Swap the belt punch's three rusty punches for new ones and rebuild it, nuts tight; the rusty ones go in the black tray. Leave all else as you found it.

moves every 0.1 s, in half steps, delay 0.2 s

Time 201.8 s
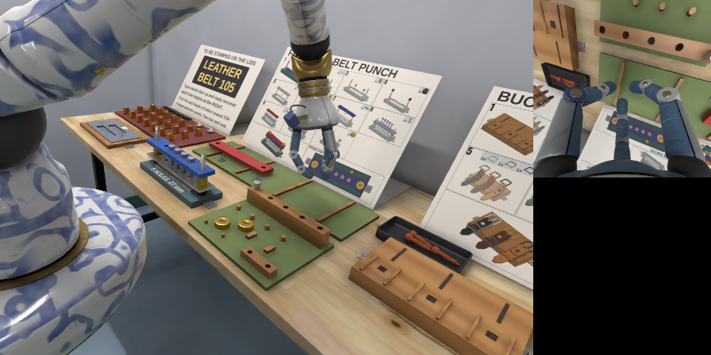C526 R529568402519596481465524590023t500481646i517510647m483510647e490481344

R399498525522518523500e491486473
R430518517517512517500
R465534509509506510500
R486526503504504506500
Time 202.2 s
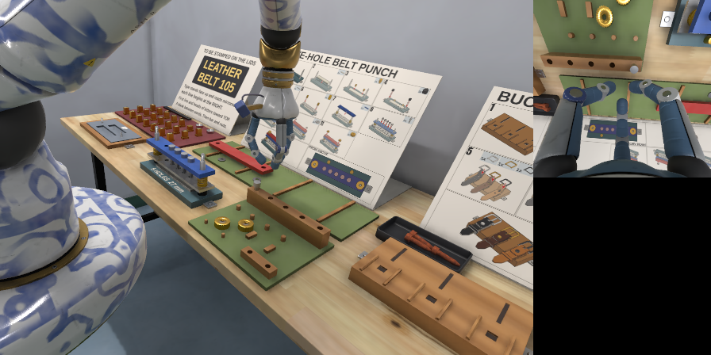C526 R506568409504600497475504597023t500481646i517510647m483510647e487476338

R495508502
R498500499501500503500
hold
hold
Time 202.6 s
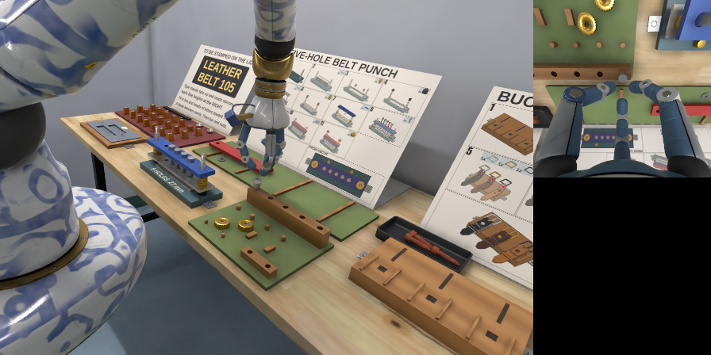C526 R503572410501600500477500597023t500481646i517510647m483510647e488477337

R494524494
R489548490
R492542493
R496522499
